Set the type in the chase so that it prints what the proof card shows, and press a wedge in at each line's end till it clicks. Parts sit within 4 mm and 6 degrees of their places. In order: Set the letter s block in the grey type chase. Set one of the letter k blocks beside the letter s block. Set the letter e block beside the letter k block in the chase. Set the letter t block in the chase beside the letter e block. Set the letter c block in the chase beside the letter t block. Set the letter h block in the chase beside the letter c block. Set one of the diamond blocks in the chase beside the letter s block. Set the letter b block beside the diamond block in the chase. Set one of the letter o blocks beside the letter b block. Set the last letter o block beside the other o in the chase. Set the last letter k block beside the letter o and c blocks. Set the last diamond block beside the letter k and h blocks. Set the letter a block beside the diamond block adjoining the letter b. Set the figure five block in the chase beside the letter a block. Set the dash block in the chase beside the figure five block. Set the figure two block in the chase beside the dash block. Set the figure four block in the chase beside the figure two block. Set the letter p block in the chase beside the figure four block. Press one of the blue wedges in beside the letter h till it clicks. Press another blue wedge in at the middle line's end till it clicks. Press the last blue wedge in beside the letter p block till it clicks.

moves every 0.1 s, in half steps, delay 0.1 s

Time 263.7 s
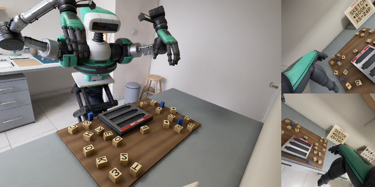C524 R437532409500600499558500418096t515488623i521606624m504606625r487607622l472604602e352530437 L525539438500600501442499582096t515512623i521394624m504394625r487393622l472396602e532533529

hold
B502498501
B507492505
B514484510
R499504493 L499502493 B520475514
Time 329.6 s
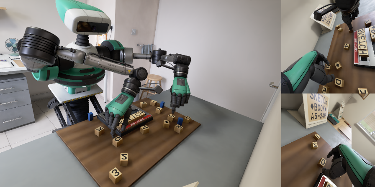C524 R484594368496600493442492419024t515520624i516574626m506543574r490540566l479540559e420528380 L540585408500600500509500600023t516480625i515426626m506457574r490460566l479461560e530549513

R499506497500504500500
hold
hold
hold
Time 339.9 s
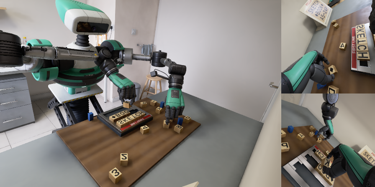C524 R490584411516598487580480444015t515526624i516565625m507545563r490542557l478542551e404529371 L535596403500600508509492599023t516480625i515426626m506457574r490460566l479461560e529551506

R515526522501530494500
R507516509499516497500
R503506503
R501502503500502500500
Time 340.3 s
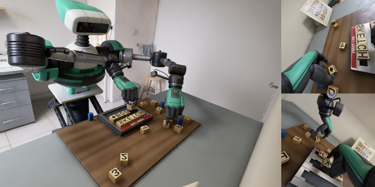C524 R492588414517597484571477433015t515526624i516565625m507545563r490543556l478542551e412530374 L535596403501600508509492599023t516480625i515426626m506457574r490460566l479461560e529551506

hold
hold
hold
R500510500498504504500 L500508500
R500520500496506505500 L501516503
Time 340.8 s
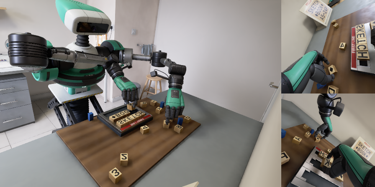C524 R492589414516597484570478432015t515526624i516565625m507545563r490543556l478542551e413530375 L535597403501600508509492599023t516480625i515426626m506457574r490460566l479461560e529552506

R500526500497506503500 L501520503
R500522500t503517496i501485496 L502518501t499495500i499504500
R495514502 L498514499t499493500i499506500
R491508505 L498508499i500507499
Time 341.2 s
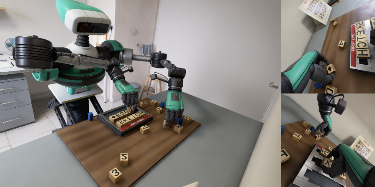C524 R492593414514597483568478431014t516527624i515566625m507545563r490543556l478542551e416532376 L535601403500600508509492599018t515476625i515429626m506457574r490460566l479461560e529553506

R493506501504500506500 Lt500494499i500507499
R500508496509500510500t501515496i503483495 Lt500497499i500503499
R501510492513500514500e489504491 Lt501491497i501509498m500500499r500500499l500500499
R502510490515500515500t501511497i502487496 Lt501485496i502515496m500500497r500500497l500500497
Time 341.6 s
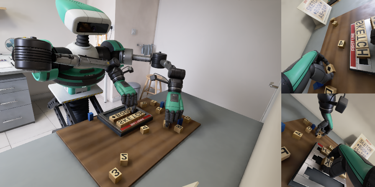C524 R492595414509599487570485430014t516528624i515567626m507545563r490543556l478542551e415533375 L535601403501600508509492599014t515473624i515432625m506457574r490460566l479461560e529553506

R501506494510500511500t500504499i500495499 Lt502482495i503519495l501500497
Rt500499500i499501500 Lm500500497r500500497
Ri500502500 L500500500m500500497r500500497l501499497
Rt500498500i500502500 Li502517495m500500497
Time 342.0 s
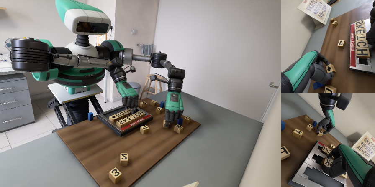C524 R492595413504600492570492429016t517527624i514569626m507545563r490543556l478542551e414534374 L535601403501600508509492599013t515473624i515433625m506457570r490460562l479461556e529553506

Rt500497500i500502500 Lm500500497r500500497l500500498
Rt500496500i500503500 Lm500500497r500500497l500500498
R499502502t500495501i500502500
R499496502 L495492502500508500500m500500497r500499498l500499498
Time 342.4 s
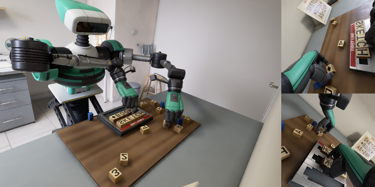C524 R492595413504600492570492429018t517526624i515572626m507545563r490543556l478542551e414534374 L535601403501600508509492599013t515473624i515433625m506457566r490460559l479460553e529553506

R499486502t499495501 L487480505498520499500
R492470492t499493501i500502500m500499504r500500503l501498502 L476462511497540501500
R480456481502500501500t499498500m500499506r500499504l501497503 L462448516496562500500m500499499r499499499l500499499
R461452464504498502500i500501500m500500506r500498507l500498506 L452446521494582498500e498492488
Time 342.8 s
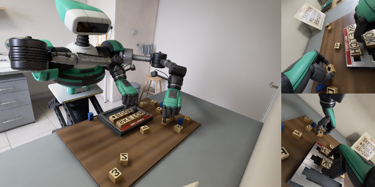C524 R490590412504600493570492429025t516519625i515574626m507544566r490542558l479540553e411532373 L531595405502600505534494594013t515473624i515433625m506456564r490459557l479459552e529553506

R446460444506496502500m500500506l500499504 L442454523495596496500e497494477
R435474433507496503500t499501500m500500505r500500503e395502466 L439468526496602494500m500499499r500499499e495498465
R433486432509498504500m499499504r500500502l501500502e393510469 L437482525498604495500e493502460
R444492443507498505500m499500502r500500502e408514480 L437492525499604493500e491500450
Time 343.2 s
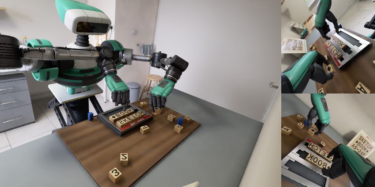C524 R478584400502600497572497431024t515520625i515574626m506544573r490541564l479539557e391532366 L519587410508600498585494552013t515473624i515433625m506455563r490458556l478459551e529552501

R459498458e433514489 L436498527500604489500e489498450
R474498474502498501500m500500501r500500502l500500502 L438500528503604488500e486494451
R486500487502500501500 L438500528504602486500e485492450
R493500495l500500501 L441502525504596485500e485492454
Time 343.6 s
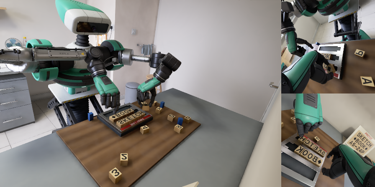C524 R471584394501600500573499431023t515521625i515574626m506543574r490541566l479539560e381534365 L507587415512599491598487483014t515473624i515433625m506455562r490458556l478459551e526552492

L449504522504586485500e485488459
L460508518506568487500e488478473
L470508513504548491500e490470483
L481506509503528493500e493470491
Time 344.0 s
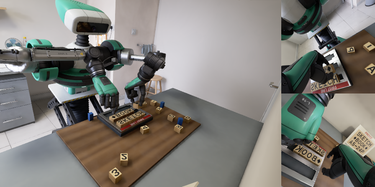C524 R471584394501600500572499431023t515521625i515574626m506543574r490541566l479539560e381534365 L498588418515598486576479439014t515473624i515433625m506455562r490458556l478459551e524548486

L489506506502516496500e496480494
Le498486499
hold
R500498500
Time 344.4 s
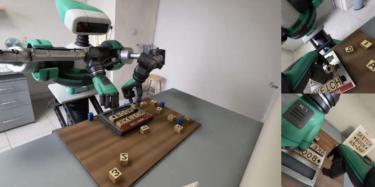C524 R471584394501600500572499431023t515521625i515574626m506543574r490541566l479539560e381534365 L497589419516598485571478433014t515473624i515433625m506455562r490458556l478459551e523544486

hold
hold
L502508501499502506500
L501516503498504510500
L498518499
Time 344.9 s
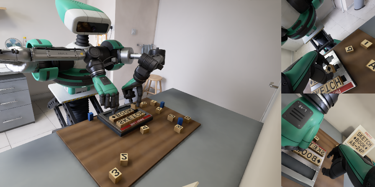C524 R471584394501600500572499431023t515521625i515574626m506543574r490541566l479539560e381534365 L497591419512598485571481432014t515473624i515433625m506455562r490458556l478459551e524546487

L495514496
L495512496
L496510498
L496508505
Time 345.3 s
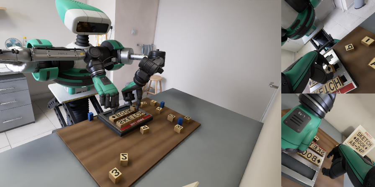C524 R471584394501600500572499431023t515521625i515574626m506543574r490541566l479539560e381534365 L496594419511598484571481432014t515473624i515433625m506455562r490458556l478459551e524547486

L493506506499500502500
L496506505504500506500
L501506498509500510500
L504510495513500514500
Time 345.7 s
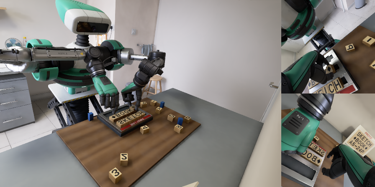C524 R471584394501600500572499431023t515521625i515574626m506543574r490541566l479539560e381534365 L496595419508599486572485432014t515473624i515434625m506455562r490458556l478459551e524549486

L505510493513500514500t500486497i502512497r500499499
L503506497509500510500t500495499i501504499r500499500
L500500500505500504500t500501500i500499500r500501500
Lt500501500r500501500
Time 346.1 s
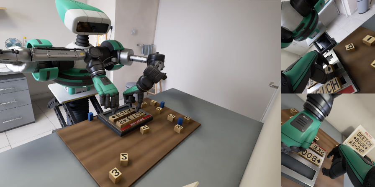C524 R471584394501600500572499431023t515521625i515574626m506543574r490541566l479539560e381534365 L496596419500600493572495431015t515474625i515432625m506455562r490458556l478459551e523551483

Lt500502500i500499500
Lt500502500i500498500
Lt500503500i500497500
Li500498500
L502492501t500501500m500501503r500501502l500501501
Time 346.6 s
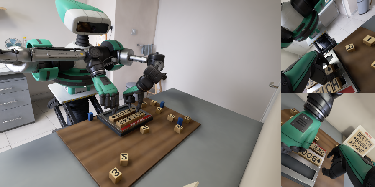C524 R471584394501600500572499431023t515521625i515574626m506543574r490541566l479539560e381534365 L496596419500600494572495431021t515478625i515430625m506455562r490458556l478459551e522551483

L502480501
L509462499500494500500t500502500i500497500m500501505l500500503e500478504
L524448500499482502500m500500506r500499504l500501503
R508498508498492499500 L550444500500464504500i500498500m500500506r500500504l501502504
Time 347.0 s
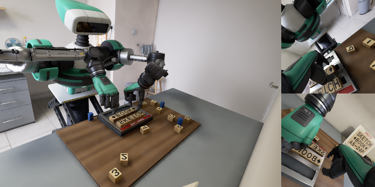C524 R471584394501600500572499431023t515521625i515574626m506543574r490541566l479539560e381535365 L498590419500600493576495435022t515479625i515427625m506456568r490459559l478459554e523548483

R522498516499480497500 L578454501500446504500m500500505l501501505
R543500532498460495500 L600470500501432507500m500501503r500500502
R565500546497438492500 L616484498501420509500m500500502r500500502e514496539
R585500561494420489500 L625492497501414509500m500500502r500500502l500500501e513498536
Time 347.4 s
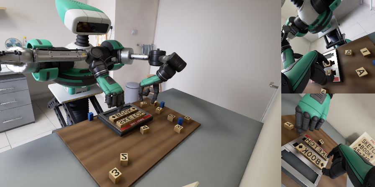C524 R479584399504600498588496452023t515521625i515574626m506543574r490541566l479539560e384536364 L517583418498600494597500475023t515480625i515426626m506457573r490459563l479461559e525547490

R598500571492408488500 L628496496501412507500r500500502l500500501e510500528
R603502575490402487500 L625506497503414508500r500500502e507506520
R607498576488400486500 L626520495503414508500e503508512
R605504576485402485500 L619534497502418505500r500501501
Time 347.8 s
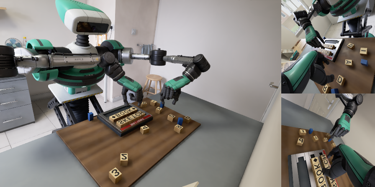C524 R500584413512599496598489516023t515521625i515574626m506543574r490541566l479539560e398539366 L543584417495600495594506535023t515480625i515426626m506457574r490459565l479461559e527547494

R605512576482404486500 L604544497502430505500
R596526570481410488500 L581550498503444503500
R588534564483420488500 L558548497501460503500
R569540552487434490500 L537536496500474500500
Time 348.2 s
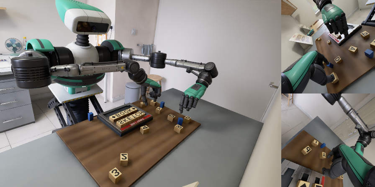C524 R520588427522597494569489572023t515521625i515574626m506543574r490541566l479539560e420548374 L560593417494600494571508570023t515480625i515426626m506457574r490460566l479461559e527552494

R551538539490452493500 L519522497501486498500
R531530524493468495500e540522533 L507508499501494498500
R516516513495484496500e521508518
R507508505496494498500
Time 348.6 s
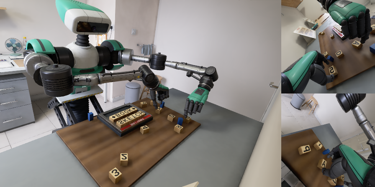C524 R528595432527596494548492587023t515521625i515574626m506543574r490541566l479539560e429554381 L563596417494600494566508575023t515480625i515426626m506457574r490460566l479461559e527553493

hold
R500500500500500500500 L500500500
hold
hold
R499504497500498500500
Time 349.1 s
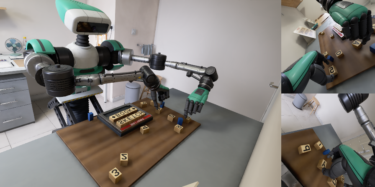C524 R529595433527596494547492588023t515521625i515574626m506543574r490541566l479539560e430554382 L563596417494600494566508574023t515480625i515426626m506457574r490460566l479461559e527553493

R500508496
R500512496500498500500
R500512496500498500500
R499512497
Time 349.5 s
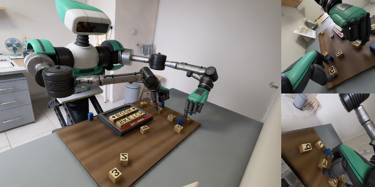C524 R529597432527596494546492588023t515521625i515574626m506543574r490541566l479539560e430556382 L563596417494600494566508574023t515480625i515426626m506457574r490460566l479461559e527553493

R500512500t500503500i500495500
R499510502t500505500i500493500
R499508502t500506500i500493500
Rt500505500i500493500
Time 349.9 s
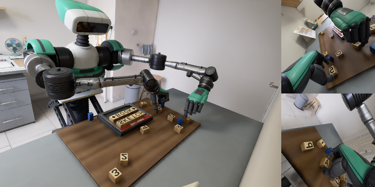C524 R529599432527596494546492589017t515524625i515569626m506543574r490541566l479539560e430557382 L563596417494600494566508574023t515480625i515426626m506457574r490460566l479461559e527553493

Rt500501500i500497500
Rt500506498i501491497m500500499r500500499l500500499
R496498498500502500500t501513496i502485495m500500497r500500497l501500497
R485488494502512501500t502519495i503482494
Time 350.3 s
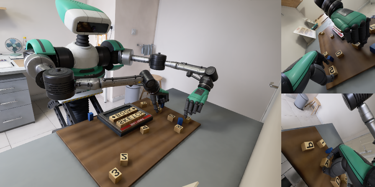C524 R529600432527596494546492589015t515525625i515566625m506543574r490541566l479539559e430557382 L563596417494600494566508574023t515480625i515426626m506457574r490460566l479461559e527553493

R471472487502524501500t502519495i503484495m500500497r500500497l501501497
R450454479503542503500m500500497r500500497l501500497e446440459
R432444471505560504500i502484495m500500497r500500497l500500498
R415448464505574504500m500500497r500500497l500500498
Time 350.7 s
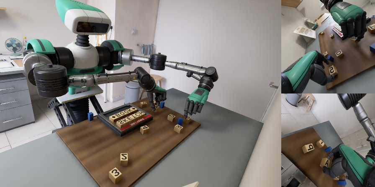C524 R521593428524597490564492576014t515526624i516565625m506544570r490541562l479539555e420546374 L563596417494600494566508574023t515480625i515426626m506457574r490460566l479461559e527553493

R407462462505582504500
R406476462504584502500m500500497r500501497l500501498
R406488462500586500500
R404496459498586499500m500500497r500501497l500501498
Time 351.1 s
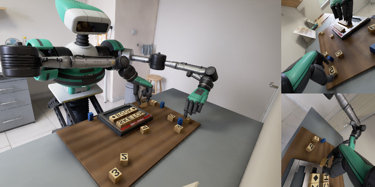C524 R502586421516597483595490531014t515526624i515565625m506544566r490541558l479540553e404534369 L563596417494600494566508574023t515480625i515426626m506457574r490460566l479461559e527553493

R405498457495588496500e470468500
R405500457493588495500e484466506
R408500460490584493500m500501499r499501499l500501499
R417504464490576493500
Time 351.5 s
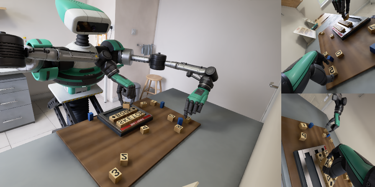C524 R482586412507596474595486472014t515526624i515565625m506544564r490542556l478541551e399529369 L563596417494600494566508574023t515480625i515426626m506457574r490460566l479461559e527553493

R431508468490564493500
R448508475491548496500
R463508484494534499500e518490510
R480506491496520500500e514492508
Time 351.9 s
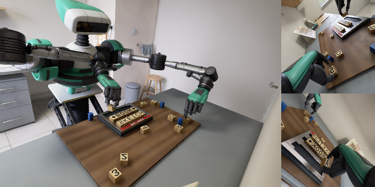C524 R469588406501595468576478438014t515526624i515565625m506545563r490542556l478542551e401527370 L563596417494600494566508574023t515480625i515426626m506457574r490460566l479461559e527553493

R491504496497510501500
R496502498
R498500499499502502500
hold
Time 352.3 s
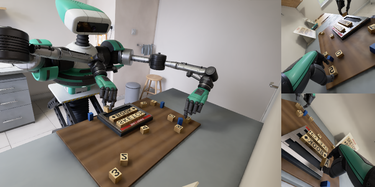C524 R467588405499594467571478434014t515526624i515565625m506545563r490542556l478542551e402527371 L563596417494600494566508574023t515480625i515426626m506457574r490460566l479461559e527553493

hold
R502510501498500504500 L500508500
R503520499498500506500 L500516500498502499500
R503524497 L500520500
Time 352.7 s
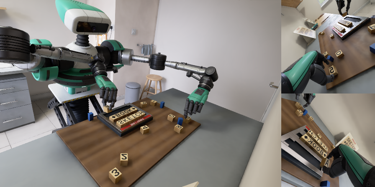C524 R467590405497594466572478434014t515526624i515565625m506545563r490542556l478542551e404528371 L563597417495600494567508574023t515480625i515426626m506457574r490460566l479461559e527554493

R501520498499500502500 L499518502t500496500i500503500
R494514504 L499512502t500494500i500505500
R491508507 L500506500t500494500i500505500
R495506502505500504500 L500502500t500495500i500506500
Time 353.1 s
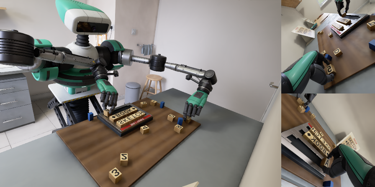C524 R467593405495594466572479434014t515526624i515565625m506545563r490542556l478542551e405529371 L563601417495600494567508574017t515476625i515430626m506457574r490460566l479461559e527555494

R500508496509500508500 Lt500495500i500506500
R502510490513500514500 Lt500497499i500503499
R502508490515500515500t501513497i502487497 Lt501491497i501509497m500500498r500499499l500500499
Rt501504499i501496499 Lt502484495i502515495m500500497r500500497l501500497
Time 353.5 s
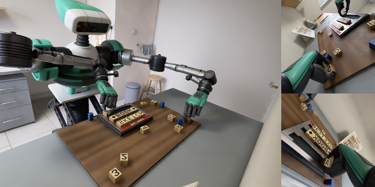C524 R467595405489595472573489432014t515526624i515566625m506545563r490542556l478542551e403531370 L563601417495600494567508574014t515474625i515432626m506457574r490460566l479461559e527555494

R499504497505500504500t500499500i500501500 Lt502482495i503517495m500500497
Rt500498500i500501500 Lm500500497r500500497
Rt500498500i500501500 Lm500500497r500500497l500500498
Rt500497500i500502500 Lm500500497l500500498
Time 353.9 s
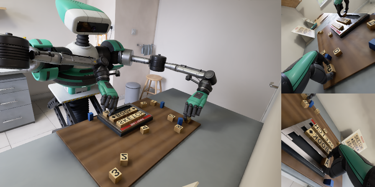C524 R467595404486596475573493432016t515525624i515568626m506545563r490542556l478542551e402531369 L563601417495600494567508574013t515473624i516433625m506457570r490460562l479461557e527555494

Rt500496500 Li501516495m500500497r500500497l500500498
Lm500500497r500500497l500499498
R499496502t500496501 L500492500
R499488502t500496501 L500480500m500500497r499499498l500499498
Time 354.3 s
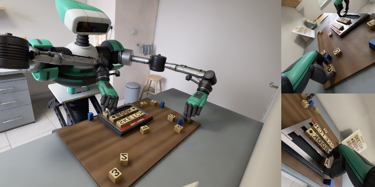C524 R467595404486596476573493432019t515524624i515570626m506545563r490542556l478542551e402531369 L563601417495600494567508574013t515473624i515433625m506457566r491460559l479460554e527555494

R502476494500494500500t500495501i500503500m500499503r500499502l500499502 L490462498501496498500
R505470483502482501500t500499500m500500506r500499504l500499503e458488491 L473446497501488498500e511472550
R511472470507466503500m500500506r501497505l501498506 L452444499499476497500m500499499r500499499l500499499e516470583
R514482458511450505500m500500506r500499506l500500504 L431458499499466497500e514476600
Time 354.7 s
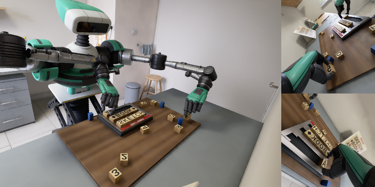C524 R468591402487596475579495438024t515520625i515572626m506544568r490541559l478540553e395530368 L560593416496600494563507577013t515473624i515433625m506457564r490459557l478459552e529551502

R520488448512438503500m500499505l500500502 L415470496499460497500
R522496438512424503500r500501503l500500502 L398484493499452497500m500499499r500499499l500500499
R528498429513416501500m500500502r500500502e405542488 L387488490494446498500
R527500427511414500500r500500502 L383496493494446499500
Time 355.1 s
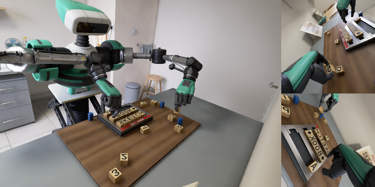C524 R472589392494598479598502480023t515520624i515573626m506543573r490541564l478540557e375538364 L543588415501600493537506593013t515473624i515433625m506455563r490458556l478458551e529547521

R528498429509416499500l501500501 L386498492494448499500
R527500431507418499500m500500501l501500501 L392502493496448500500
R529498432505420498500 L393500491494448499500
R530500430503418497500l500499501e543540492 L390500492494448499500
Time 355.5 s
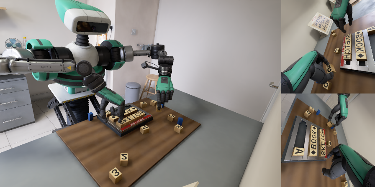C524 R478589378504599484593502537023t515520624i515573626m506543574r490540566l479540559e373544363 L520587414505599490501510600014t515473624i515433625m506455562r490458556l478458551e528541526

R531500428500412496500 L384500491491444501500
R531500424496406494500 L380498490491440501500e498462414
R531498424494404493500 L378498489489440500500e490458382
R532502427492408492500 L382500491489442500500e475456361
